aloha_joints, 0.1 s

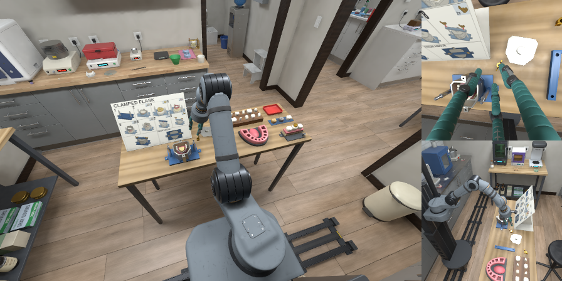R joints -9 14 44 91 11 36 111, 711 37 125, 28 15 -95, 63 -77 6, 50. Torso joints 868. Base. Camera 15 147 819, 63 -19 -75, -28 -96 0
[-0.165, 0.246, 0.776, 1.582, 0.184, 0.625, 1.931, 0.39, 0.868, 0.000, 0.000, 0.000]

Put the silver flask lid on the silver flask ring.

[-0.116, 0.302, 0.835, 1.609, 0.555, 0.498, 1.849, 0.39, 0.868, 0.000, 0.000, 0.000]
